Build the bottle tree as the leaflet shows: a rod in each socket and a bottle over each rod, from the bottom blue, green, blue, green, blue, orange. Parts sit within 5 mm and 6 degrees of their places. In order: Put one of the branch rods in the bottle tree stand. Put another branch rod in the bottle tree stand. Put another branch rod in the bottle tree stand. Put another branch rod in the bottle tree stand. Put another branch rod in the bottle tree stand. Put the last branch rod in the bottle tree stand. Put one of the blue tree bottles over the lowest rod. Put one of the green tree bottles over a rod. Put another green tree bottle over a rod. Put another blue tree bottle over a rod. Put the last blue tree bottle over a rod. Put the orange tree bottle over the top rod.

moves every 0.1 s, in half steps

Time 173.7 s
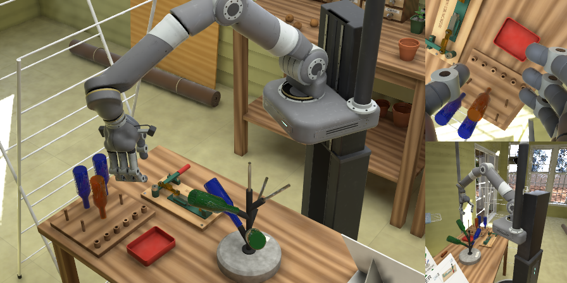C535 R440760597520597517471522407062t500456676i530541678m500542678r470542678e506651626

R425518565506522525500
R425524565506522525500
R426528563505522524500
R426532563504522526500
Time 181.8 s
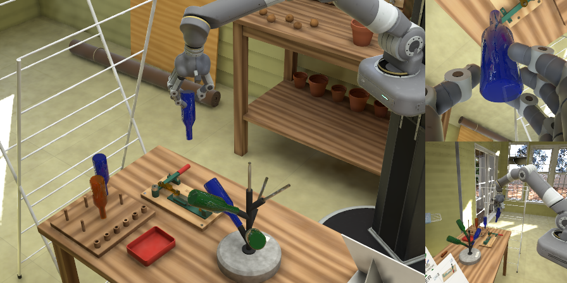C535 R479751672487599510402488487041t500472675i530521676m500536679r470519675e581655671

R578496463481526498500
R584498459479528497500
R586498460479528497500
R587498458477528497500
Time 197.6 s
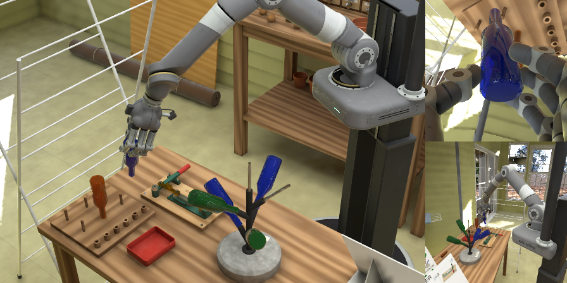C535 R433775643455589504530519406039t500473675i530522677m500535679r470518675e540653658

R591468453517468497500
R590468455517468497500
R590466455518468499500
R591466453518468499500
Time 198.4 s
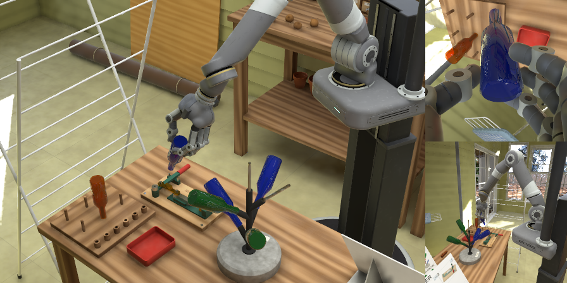C535 R473761622453588504569539439039t500473675i530522677m500535679r470518675e571633651

R589466452516468498500
R590468455518468499500
R590468455518468499500
R591466453518468499500
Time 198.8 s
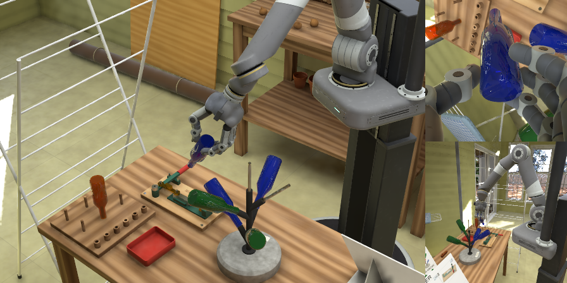C535 R493753612453588503581545464039t500473675i530522677m500535679r470518676e584627655

R590466455518468499500
R590468455518468499500
R589468452518468499500
R589468452516468498500
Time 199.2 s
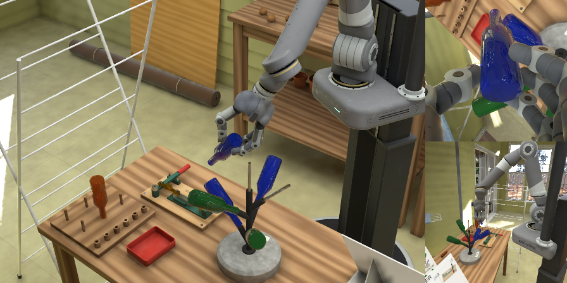C535 R512746602452588502587548491039t500473675i530522677m500535679r470518676e594623659

R590468455516468498500
R590466455517468501500
R589468452517468501500
R592472451518468499500
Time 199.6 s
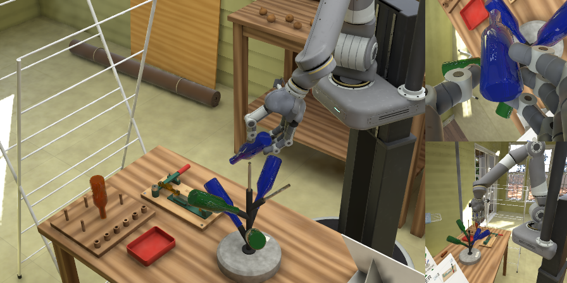C535 R532739592451587501586548519039t500473675i530522677m500535679r470518676e601621664

R592478451518468499500
R592480451516468498500
R592486451516468498500
R594490452518468499500t500526490i500487495m500469490
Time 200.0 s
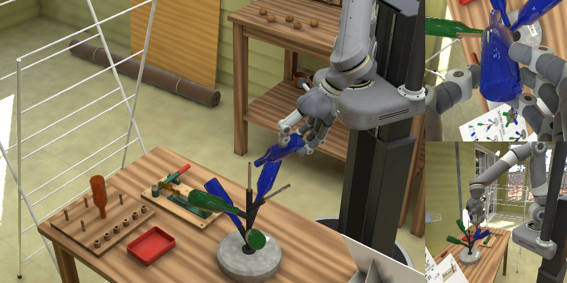C535 R553735582451587500578544545039t500473675i530522677m500535679r470517676e604621663

R595494450517468501500
R595498450515468500500
R591500453516468498500
R583502456516470498500
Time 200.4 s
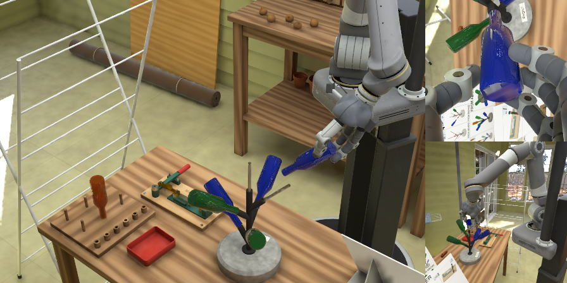C535 R573734571451587499564536568039t500473675i530522676m500535679r470517676e606623656

R545514472511480500500
R504524491504490500500
R488518501
R492506503e506500501
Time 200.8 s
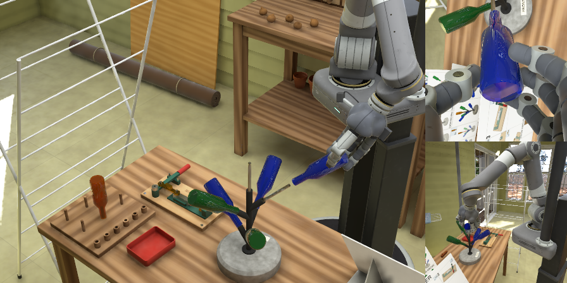C535 R578738567451587499556532576039t500473675i530522676m500535679r470517676e605624651

hold
hold
hold
R496500500
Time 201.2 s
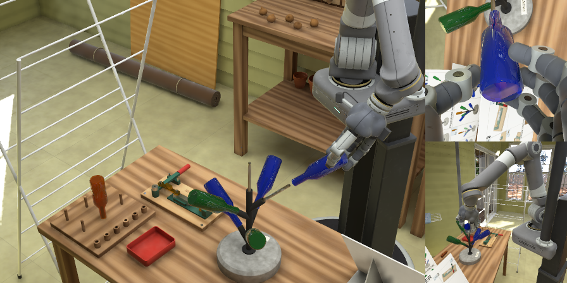C535 R578738567451587499557533576039t500473675i530522676m500535679r470517676e606624651

R494504499
R491506500
R489506500
R491506500
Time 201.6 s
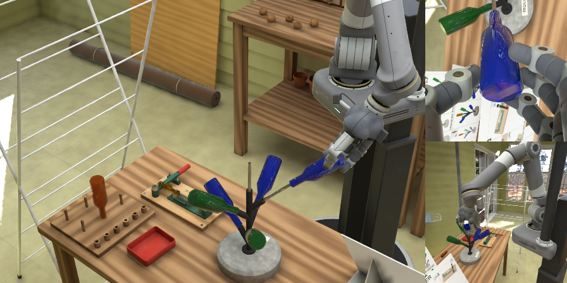C535 R576739567451587499557533576039t500473675i530522676m500535679r470517676e606624650

R492506503
R492506503
R489504504
R489504504499498497500
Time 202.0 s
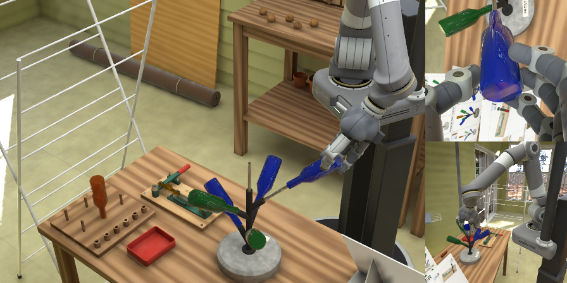C535 R574741567451587499557533576039t500473675i530522676m500535679r470517676e605625650

R490502502
R495500502499500497500
hold
hold
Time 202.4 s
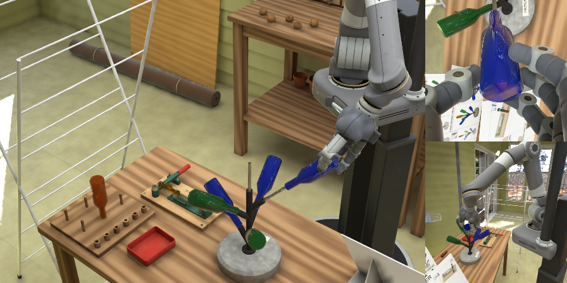C535 R573741568453588498557532576039t500473675i530522676m500535679r470517676e605624651

R488510503
R473524507
R465532509
R468532508501500503500t500525491i500487495m500468489r500498499
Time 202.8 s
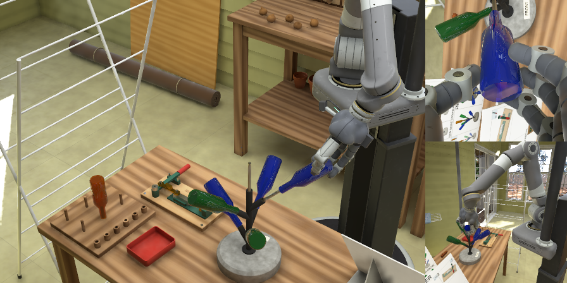C535 R568746569453588498557532576039t500473675i530522676m500535679r470517676e603625649

R473530507500500504500
R475530506500500504500
R475530506502500505500
R475530506502500505500
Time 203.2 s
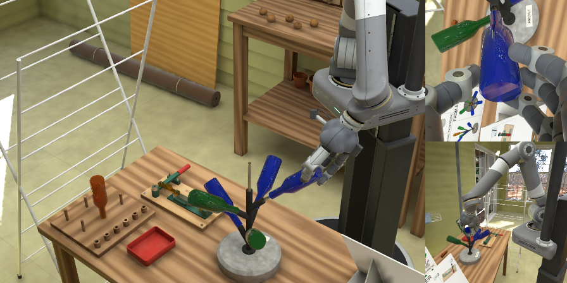C535 R562753570450587499556533576039t500473675i530522676m500535679r470517675e601627644

R478528505500500504500
R480522504500500504500
R490512502
hold
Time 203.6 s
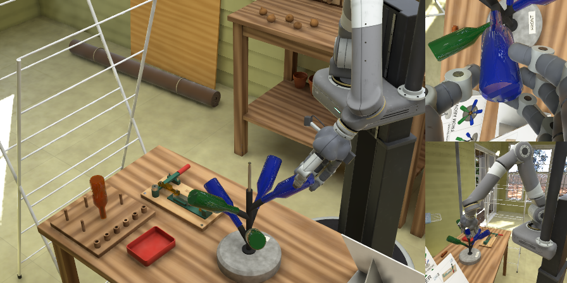C535 R558758571448586499555534576039t500473675i530522676m500535679r470517675e600629641

R499500502
hold
Rt500522492i500489496m500475492r500499500
Rt500509497i500495498m500488497
Rt500499500i500501500m500501500r500501500
Rt500498500i500502500m500502500r500502500
Rt500497500i500503500m500503500r500503500
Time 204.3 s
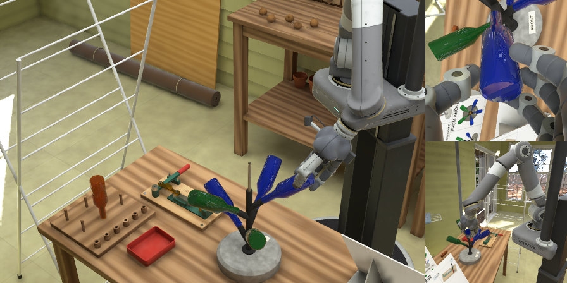C535 R558758571448585499555534576043t500471675i530523676m500537679r470518675e600629641

R500500500t500496500i500504500m500503500r500505500
Rt500489501i500514501m500509500r500518502
Rt500483500i500523501m500514499r500524502
Ri500518501m500513499r500529501
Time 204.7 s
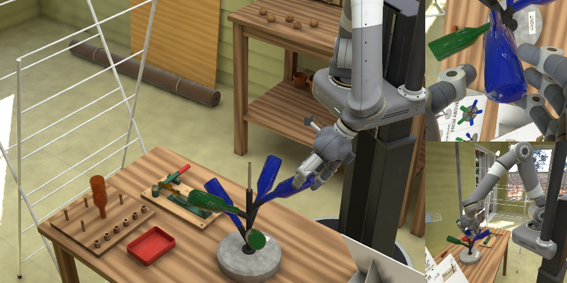C535 R558758571448585499555534576060t500462676i530535677m500545679r470533677e600629641

Rt500490500m500507499r500518500
R510490498m500499500r500506500
R528474495m500495500r500498500
R528452497497504501500t500503500i500496500m500492500r500495501
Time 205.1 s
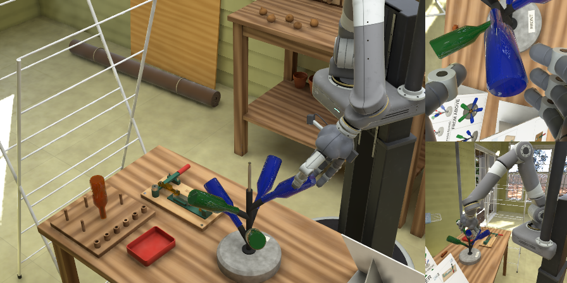C535 R561755570448586499555534576074t500453676i530545678m500550678r470548677e601628642

R507430503494512499500m500495500r500495500
R475420513490520498500m500495500r500495500
R445422521486524496500t500502500i500499500m500499500r500499500
R427432526484528497500t500510499i500496500m500495500r500496500
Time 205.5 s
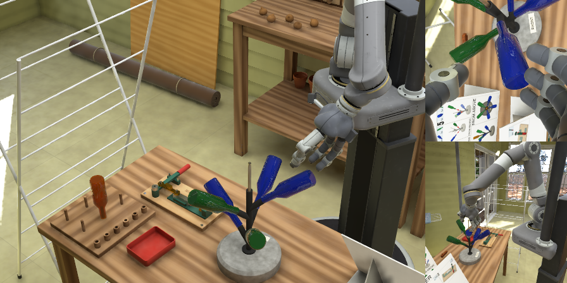C535 R557739573449586499565539566066t500455676i530542678m500544678r470543678e603623654

R416444531484530497500t500503500i500499500m500499500r500499500
R408464534486530498500t500508499i500495500m500495500r500495500
R401482535486528498500t500496500i500501500m500499500r500500501
R399492534486528498500
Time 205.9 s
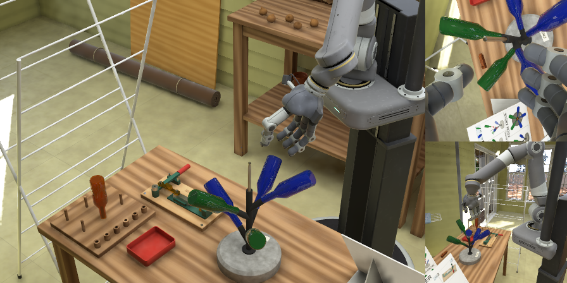C535 R537731580451587500578544544057t500461675i530539678m500541678r470540678e601622661

R399496536486528498500t500495501r500501500
R400500537484528497500
R399500536483528499500
R398500538485526500500
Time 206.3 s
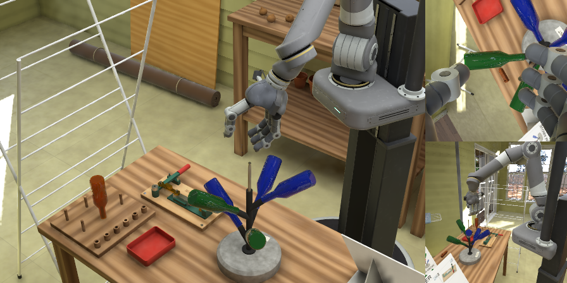C535 R515730588453588500586546521062t500456676i530541678m500541678r470541678e596623660

R400498537485526500500
R400498537486526498500
R400498537486526498500
R400500537483526499500
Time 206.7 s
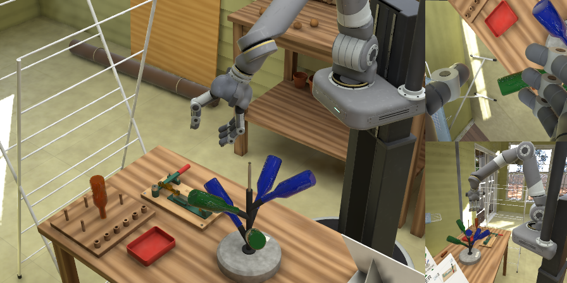C535 R492730596455589500589545498062t500456676i530541678m500541678r470541678e588625657

R400500537483528499500
R400498538485528500500
R399500536486526498500
R399500536484526497500e447524485
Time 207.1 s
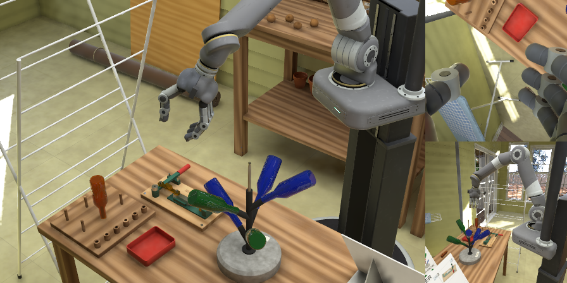C535 R470730604456590499587542473062t500456676i530541678m500541678r470541678e577629655

R400500537483526499500
R401502535485526500500
R400506537485528500500
R400516537483530499500
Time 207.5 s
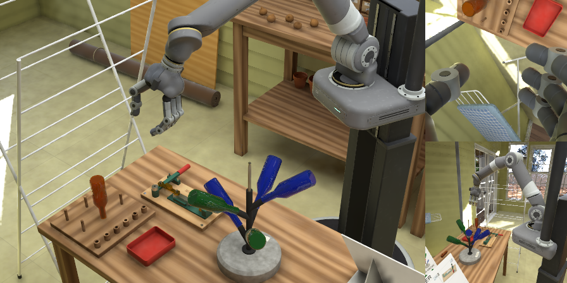C535 R448731612458591497579536451062t500456676i530541678m500541678r470541678e563636652

R405526536483530499500
R411540533481530498500
R417552529481530498500
R424566527483532499500
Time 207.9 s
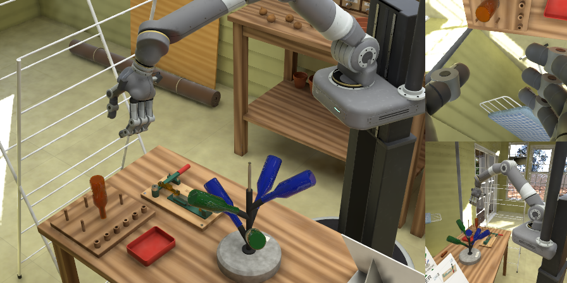C535 R428739620459591495566526429062t500456676i530541678m500541678r470541678e547649652

R433578523483532499500
R444586519482530501500
R451592516482528501500
R458596516483526499500
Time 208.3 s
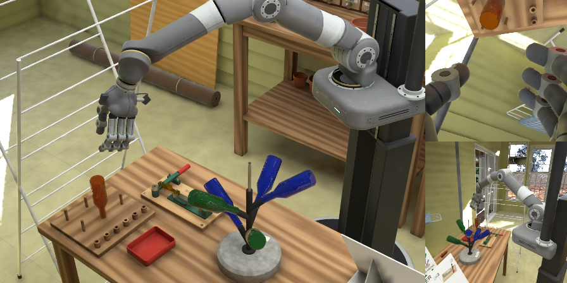C535 R415758625459591493547514413062t500456676i530541678m500541678r470541678e534664653

R459598514485526500500
R461598513485526500500
R462596512485526500500
R466584511487524499500
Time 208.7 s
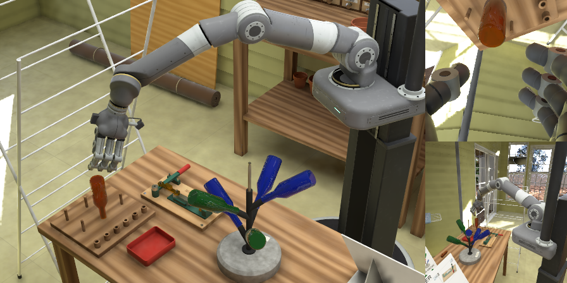C535 R406779628459591491529503404062t500456676i530541678m500541678r470541678e524681654

R474564508489518500500
R485538504493510501500
R496516500
hold
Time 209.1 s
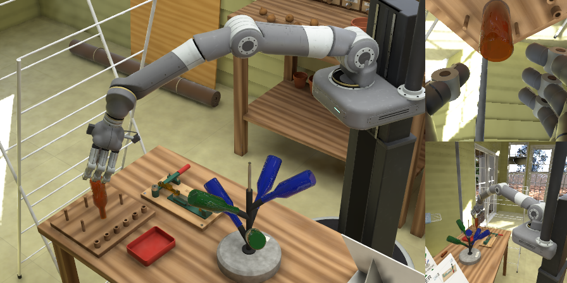C535 R402789630459591490520498402062t500456676i530541678m500541678r470541678e520690655

hold
R500498500
hold
hold
R500498500
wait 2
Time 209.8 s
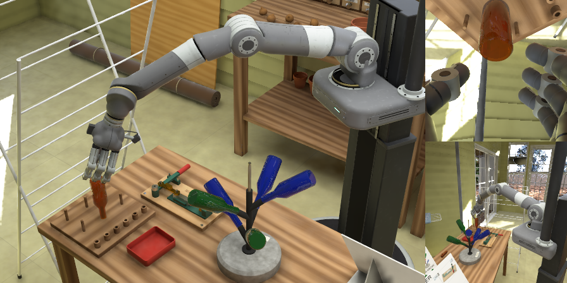C535 R402788629459591490520498402062t500456676i530541678m500541678r470541678e520690655

hold
R499520502
R501540503500502500500
R501554503
R502554501t500504500i500496500m500496500r500496500
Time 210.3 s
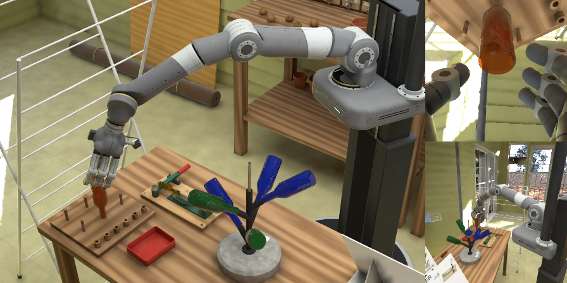C535 R402796630459591490519498402062t500456676i530541678m500541678r470541678e519694655

R502546501500500500500t500512500i500488500m500488500r500488500
R500536500t500512500m500488500e494528493
R500522500t500512500i500488500m500488500r500488500
Rt500504499i500499500m500498500r500499500
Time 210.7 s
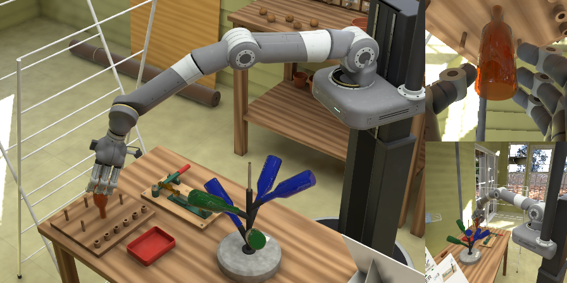C535 R402804630459591490519498402043t500466676i530530678m500532679r470530678e518700654

Rt500513496i500496499m500492498r500496499
Rt500524491i500492497m500485495r500491497
Rt500529488i500488496m500481494r500487496
Rt500525490i500490497m500478494
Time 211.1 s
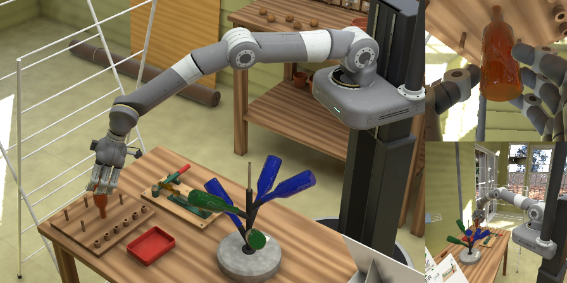C535 R402804630459591490519498402041t500472674i530526676m500536679r470521676e518700654

Rt500526490i500486496m500472492r500491497
Rm500470492r500494499
Ri500485496
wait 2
R500474500
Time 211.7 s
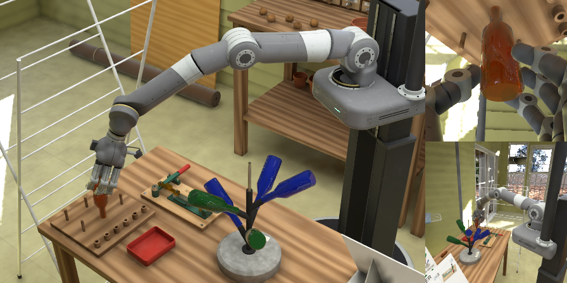C535 R402804630459591490519498402040t500472674i530525677m500535679r470518675e518700654

R500444500
R503418497
R515414496500498500500
R544422485501494498500
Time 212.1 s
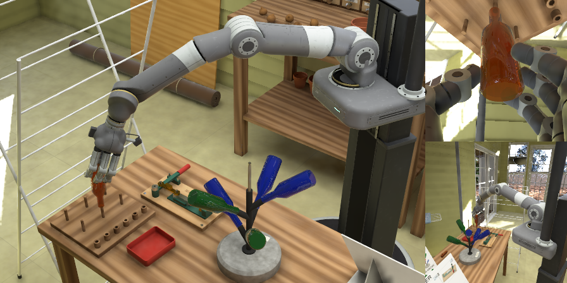C535 R403789629459591489520497402040t500472674i530525677m500535679r470517675e521688654

R573434474501492498500
R589438467501490498500
R591440468501490498500
R588442469502490496500
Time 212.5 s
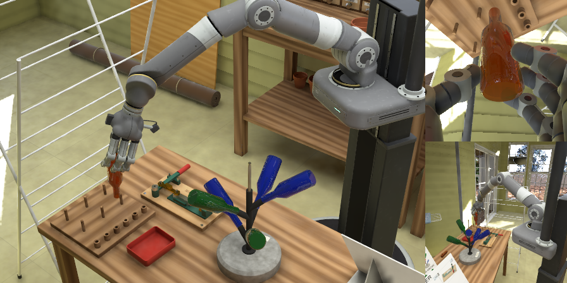C535 R421775623460591487526498404040t500472674i530525677m500535679r470517675e533665653

R589442467500488496500
R589442467500488496500e564428498
R591442468500490496500
R589442467500490496500
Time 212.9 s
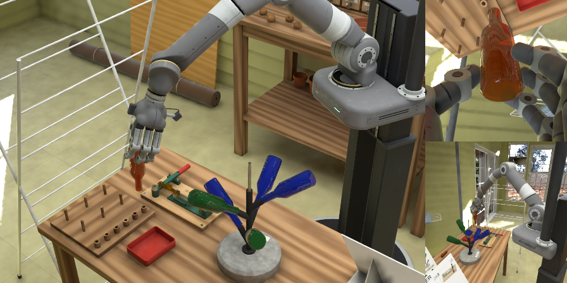C535 R440762616462591483534497406040t500472674i530525677m500535679r470517675e547648653

R589442467500490496500
R588442469501490498500
R589442467501490498500
R590442466500490496500
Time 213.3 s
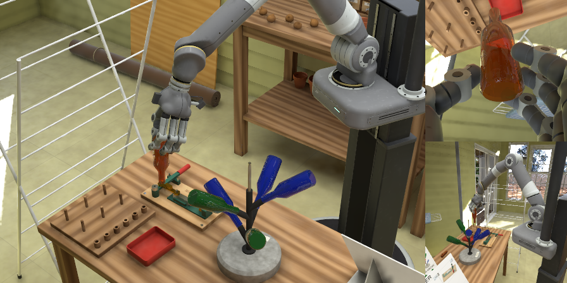C535 R460750609464591480542497409040t500472674i530525677m500535679r470517675e563636655

R589442467500490496500
R588442469500490496500
R589442467500490496500t500525491i500486495m500471491
R587442467501488498500
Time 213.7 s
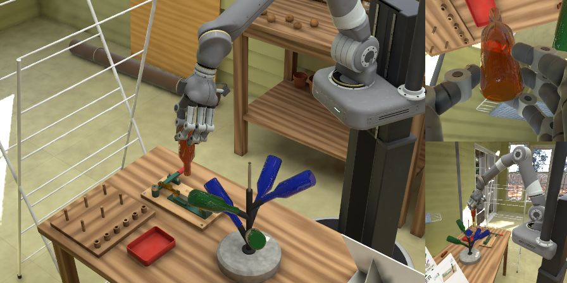C535 R480737602468592477548495413040t500472674i530525677m500535679r470517675e578627660

R587442467501488498500
R589442467500490496500
R589440467500490496500
R589440467500490496500
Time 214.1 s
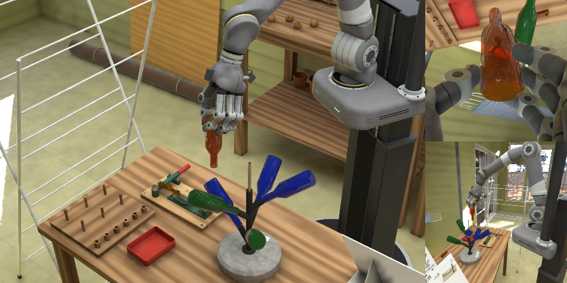C535 R499724595471592475555495417040t500472675i530525677m500535679r470517675e592622667

R589442467501490498500
R587442467501490498500
R587442467500490496500
R585444468500490496500
